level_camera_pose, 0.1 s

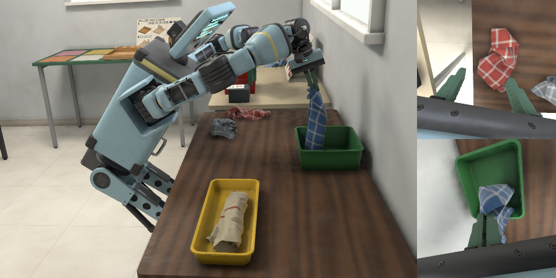R 337 389 1457, 32 95 -3, -94 32 10, 3. L 175 484 2013, 1 100 0, -30 0 -95, 70. Base. Camera 645, -2 35 93, 100 6 0
R584597614532595497406532510003 L544621753501600500470500405070 B500500500

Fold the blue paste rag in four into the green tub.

R586603614533594497406533510004
